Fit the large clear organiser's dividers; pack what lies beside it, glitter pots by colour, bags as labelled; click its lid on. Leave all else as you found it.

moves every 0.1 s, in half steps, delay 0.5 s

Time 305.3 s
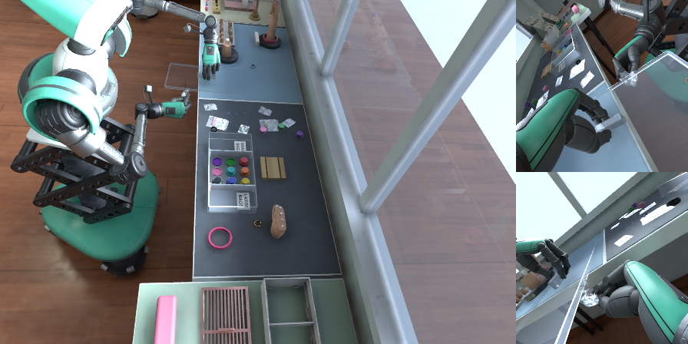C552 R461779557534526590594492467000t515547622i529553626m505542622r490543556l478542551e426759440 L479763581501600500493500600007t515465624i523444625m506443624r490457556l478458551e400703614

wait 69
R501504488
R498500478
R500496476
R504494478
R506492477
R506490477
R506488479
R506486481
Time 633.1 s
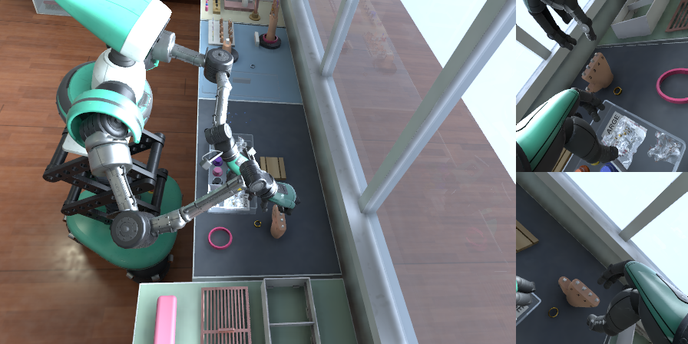C552 R545728391499600501597501526054t515512624i524581625m507581625r490540567l479539560e451718360 L521752422502600501411502546059t515497625i521407627m505439614r490460566l479461560e493703518

L499500510t500495501i500505501
L497500532t500489502i500510501
L498500562t500488501i500512500
L498500589t500488499i500507499
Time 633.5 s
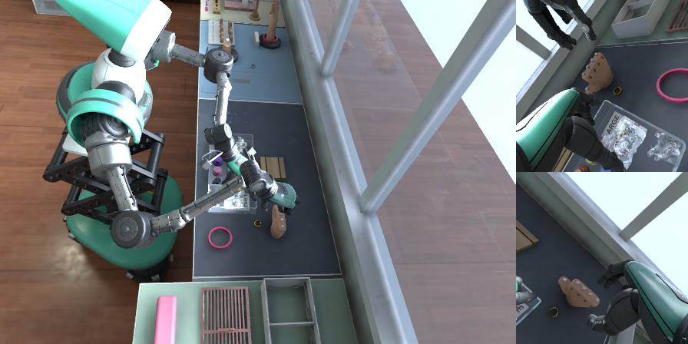C552 R545728391499600501597501526054t515512624i524581625m507581625r490540567l479539560e451718360 L521752422502600501411502546071t515512623i515397624m506456575r490460566l479461560e493703518

L498498605t500490494i500508491e502496602
L496496611t499489487i500511484e494492609
L497494613t500488484i501511483e486492610
L497494613t500490487i501509489e476496609
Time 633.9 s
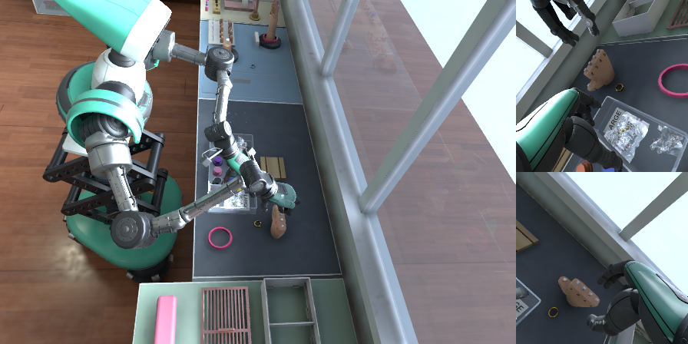C552 R545728391499600501597501526054t515512624i524581625m507581625r490540567l479539560e451718360 L520752426502600501411502546059t516505625i515405627m506457574r490460566l479461560e493703521

L498492611t501488493i501510496e468494606
L498492611t501490497i501510499e458492604
L497496613t502489499i502512500e447492603
L497496613t501492500i500505500e437492600
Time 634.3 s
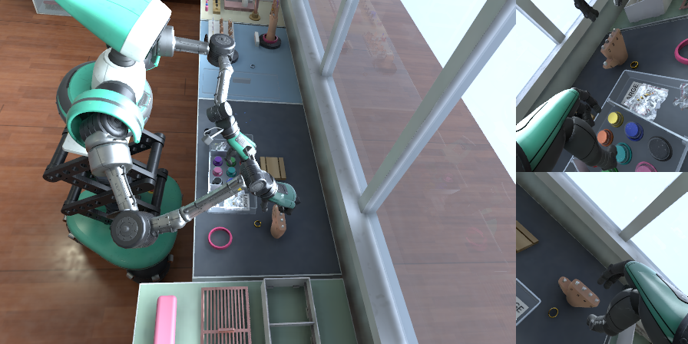C552 R545728391499600501597501526054t515512624i524581625m507581625r490540567l479539560e451718360 L520751448502600501411502546037t515490616i515419615m506457574r490460566l479461560e494703542

L496502611i501505500e428494593
L496506611t500496500e420494588
L498518609t499505499r500500499l500500499
L498532603t500503499i500504499m500500497r500500497l500500498
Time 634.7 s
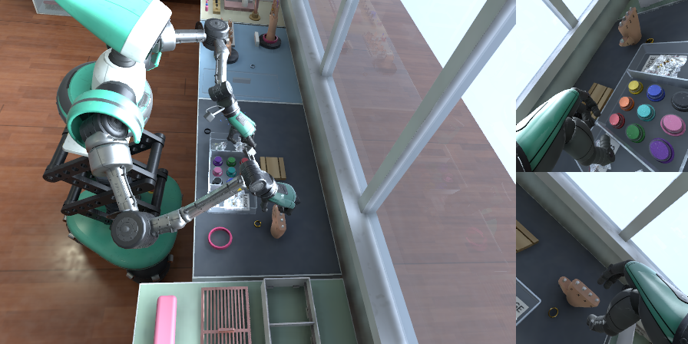C552 R545728391499600501597501526054t515512624i524581625m507581625r490540567l479539560e452718360 L519750475502600500411502546016t517476606i517433607m506457574r490460566l479461560e484702571

L499542578t500499500i499501500m500500501r500499500l500499500
L498546542t501499500i500501500m500500501
L500536516t500497499i500502499m500500499r500499499l500499499
L500518504t500498500i500499500m500499501r500500501l500500501
